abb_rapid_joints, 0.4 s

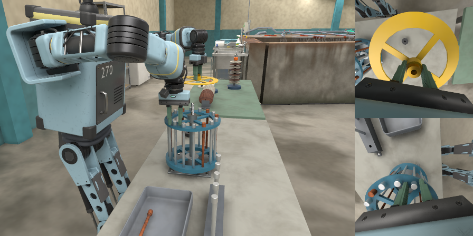R joints 107 25 -112 113 90 -70 -4, 365 -81 233, 0 0 -100, -100 -2 0, 28. L joints 94 68 -81 112 91 -96 25, 393 361 325, -1 0 -100, 33 95 0, 37. Torso joints 517. Base. Camera 560 -950 571, -20 92 -34, 98 20 -1
T_ROB_R: MoveAbsJ [106.5,25.0,-112.0,113.1,90.2,-70.4,-4.5], vmax, fine, tool0;
T_ROB_R: g_MoveTo 28.0;
T_ROB_L: MoveAbsJ [93.9,68.4,-81.0,112.4,91.2,-96.3,25.0], vmax, fine, tool0;
T_ROB_L: g_MoveTo 36.8;
Set_torso [516.5];
Set_base [0.0,0.0,0.0];

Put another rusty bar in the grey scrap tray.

T_ROB_R: MoveAbsJ [107.9,25.4,-110.7,113.6,92.0,-71.8,-4.8], vmax, fine, tool0;
T_ROB_L: MoveAbsJ [94.0,68.4,-80.9,112.5,91.4,-96.5,25.0], vmax, fine, tool0;
T_ROB_L: g_MoveTo 27.8;
Set_base [0.0,-0.1,0.0];
